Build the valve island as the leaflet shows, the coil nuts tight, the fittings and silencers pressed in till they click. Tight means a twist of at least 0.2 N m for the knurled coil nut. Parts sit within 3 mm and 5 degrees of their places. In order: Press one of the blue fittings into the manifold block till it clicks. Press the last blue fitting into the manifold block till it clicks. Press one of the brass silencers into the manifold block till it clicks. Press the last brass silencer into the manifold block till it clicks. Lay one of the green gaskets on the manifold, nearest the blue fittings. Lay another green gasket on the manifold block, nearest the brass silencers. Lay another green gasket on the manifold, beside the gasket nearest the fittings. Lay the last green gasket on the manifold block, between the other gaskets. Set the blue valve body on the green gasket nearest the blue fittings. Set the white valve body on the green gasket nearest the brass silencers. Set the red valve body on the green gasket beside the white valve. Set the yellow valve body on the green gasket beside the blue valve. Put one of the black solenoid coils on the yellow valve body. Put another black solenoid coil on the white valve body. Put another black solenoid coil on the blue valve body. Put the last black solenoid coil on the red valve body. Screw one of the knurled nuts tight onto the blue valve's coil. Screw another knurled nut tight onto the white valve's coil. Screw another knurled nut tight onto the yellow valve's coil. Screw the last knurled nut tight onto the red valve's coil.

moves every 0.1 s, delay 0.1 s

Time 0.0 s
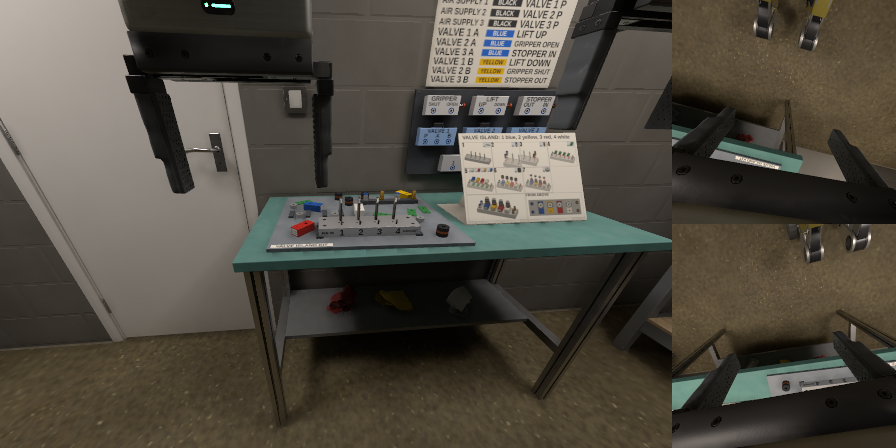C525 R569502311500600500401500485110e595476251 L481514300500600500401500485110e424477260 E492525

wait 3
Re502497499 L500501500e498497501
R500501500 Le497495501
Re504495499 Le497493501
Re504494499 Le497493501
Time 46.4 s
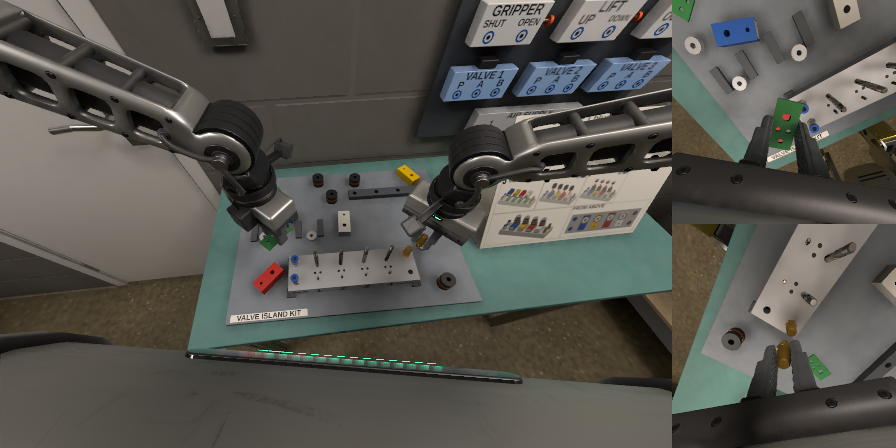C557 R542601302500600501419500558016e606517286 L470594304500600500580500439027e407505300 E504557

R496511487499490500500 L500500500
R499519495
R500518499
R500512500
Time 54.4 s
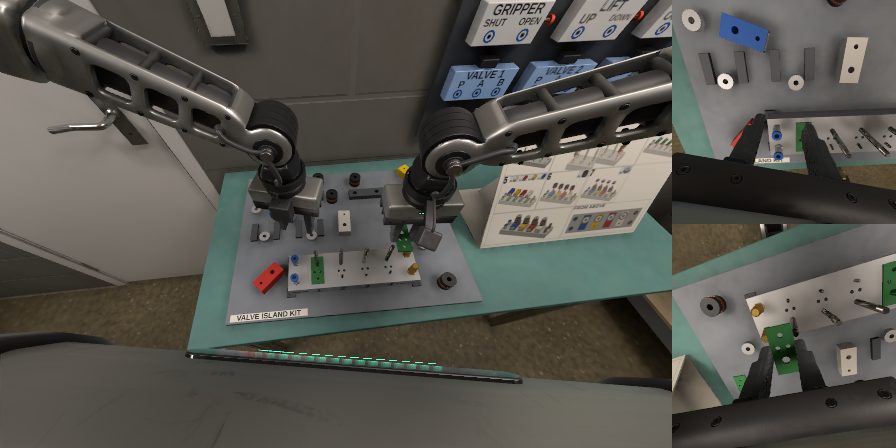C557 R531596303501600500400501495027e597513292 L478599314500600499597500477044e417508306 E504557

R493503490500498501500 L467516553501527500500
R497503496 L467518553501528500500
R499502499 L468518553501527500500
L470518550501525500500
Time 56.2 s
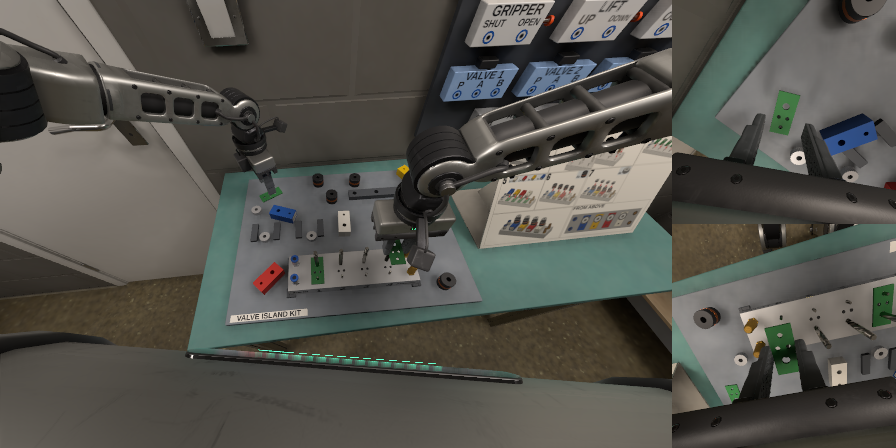C557 R528599299500600500400500492027e594514295 L453616355500600500558500418044e413527307 E504557

R500509500 L500517501
R500512500 L500516500
R500518500 L500512500
R500523500 L500506500
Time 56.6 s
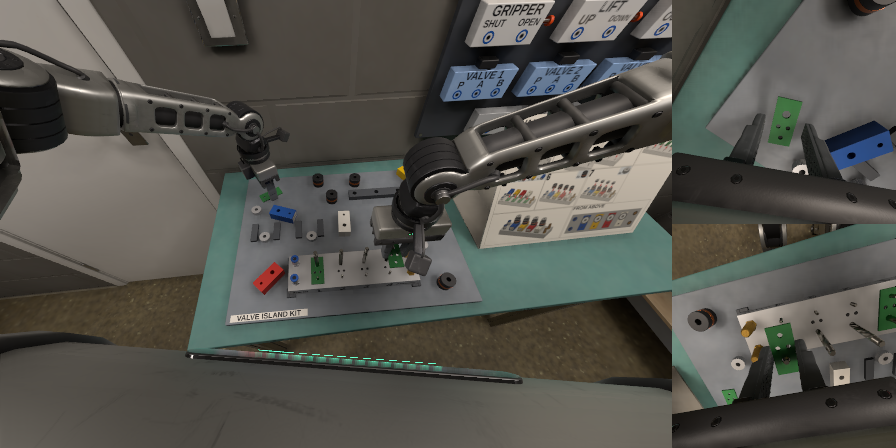C557 R528604299500600500400500491027e592517296 L453623356500600500556500417044e414531307 E504557

R500524500 L500502500
R500522500 L500501500500500500460
R500518500 L500501500500500500460
R500512500 L499501501500500500468
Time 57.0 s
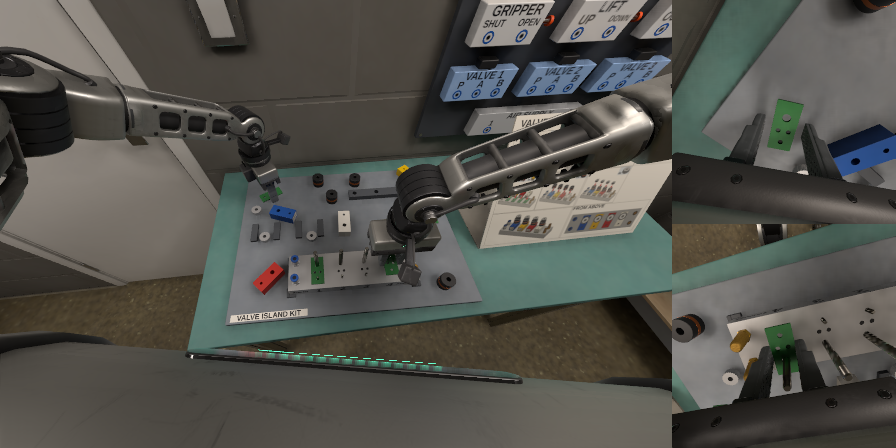C557 R528614299500600500400500491027e591524297 L453624356500600500556500417027e415531307 E504557

R500508500
R500506500
R500504500
hold
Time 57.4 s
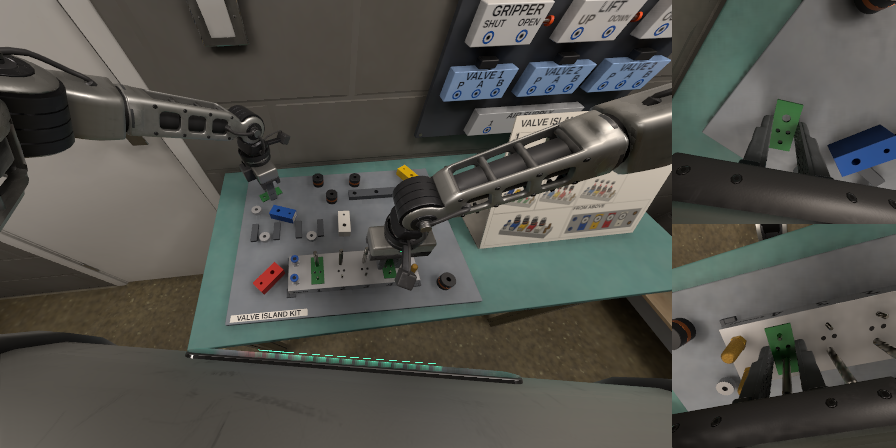C557 R528617299500600500400500491027e590525298 L453624356500600500556500417027e415531307 E504557

hold
R500501500500500500510 L500495499
R500500500 L501487498
R500495500 L505473495500497500500e495479499
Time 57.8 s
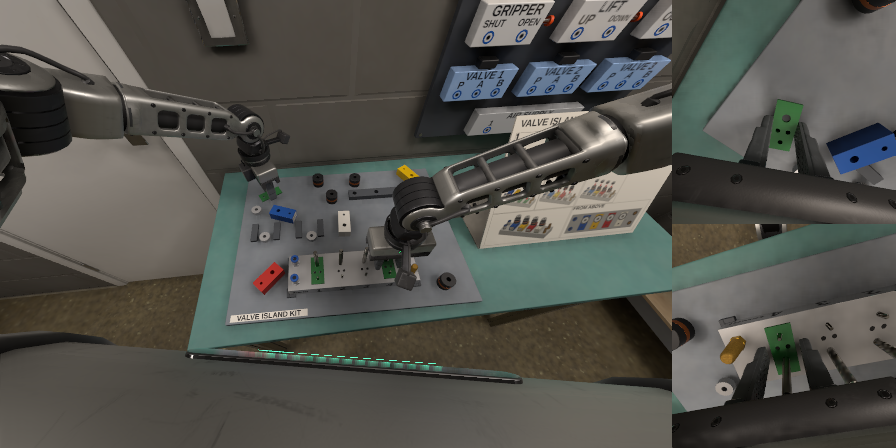C557 R528617299500600500400500491037e590525298 L453623355500600500556500417027e414531307 E504557

R500486500 L511461488500493500500
R500470500 L522453475500487500500
R501459500 L532454462499481500500
R503462503500501500500 L537464455499477500500
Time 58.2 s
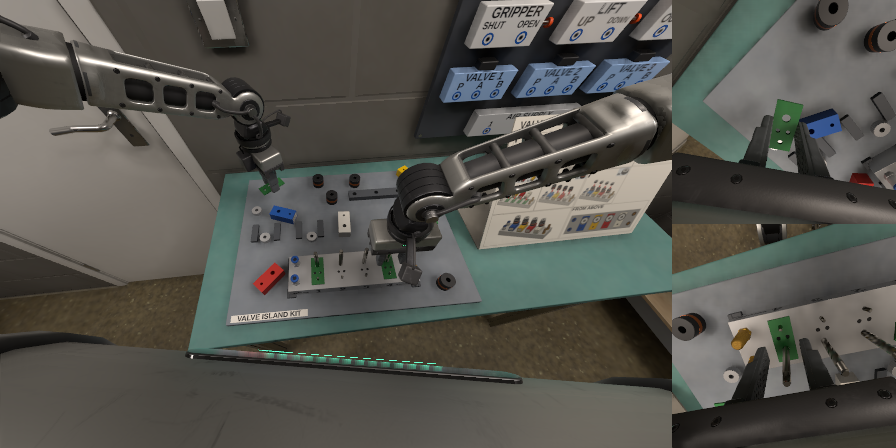C557 R528606299500600500400500491037e593519296 L462604345500600501571500429027e411517305 E504557

R507473508500501500507 L540477452499475500500e511476500
R517486520500502500500e513489489 L542490451499474500500e520483504
R527495530499503500500 L542498451499474500500e527489508
R535499539499504500500 L542501452499475500500e531489509
